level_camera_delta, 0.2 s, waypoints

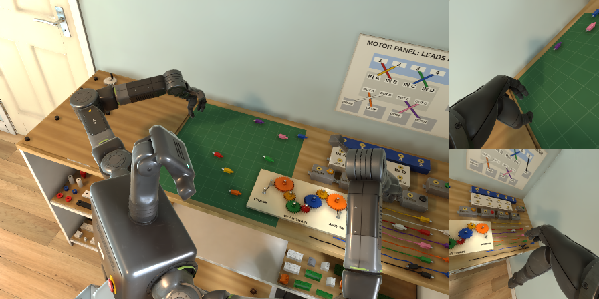R 390 734 551, 0 100 0, 87 0 49, 96, tips 15 -12 123, 21 106 124, 4 106 125, -13 107 122, -28 104 102. L -76 960 1134, 1 100 -2, -54 -1 -84, 36, tips 15 -21 124, 23 -73 125, 6 -72 125, -10 -40 66, -21 -39 59. Base. Camera 1058, 3 72 69, 100 -4 0

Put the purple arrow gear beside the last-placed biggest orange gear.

R500500500 L450500537501484501501t500501500i500500500m500500500l500500500 B500500500
